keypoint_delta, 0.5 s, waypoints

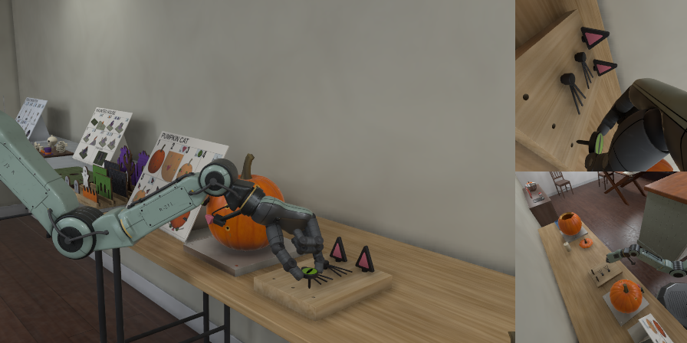R 104 408 994, 36 75 -55, 87 -5 50, 15, tips 19 33 148, 20 82 150, 8 53 82, -14 49 73. Base. Camera 1244, 0 20 98, 100 -1 0

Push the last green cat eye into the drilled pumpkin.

R434465521538523563512513545t501512497i502487497m500501494r500502495 B500500500
